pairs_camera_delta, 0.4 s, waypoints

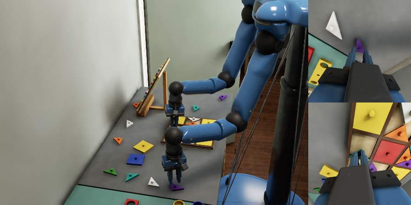R 105 124 1865, -2 87 50, 99 -5 14, 10. L 87 329 1489, 4 87 48, 97 -15 18, 25. Base. Camera 1858, -4 -87 -48

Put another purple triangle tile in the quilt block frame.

R: position x=+0 y=+2 z=+2 grip=-10 | L: position x=+0 y=+3 z=+1 rotation rx=-0.2 ry=-0.1 rz=+0.1 | base forward=+0 left=+0 turn_left=+0.0
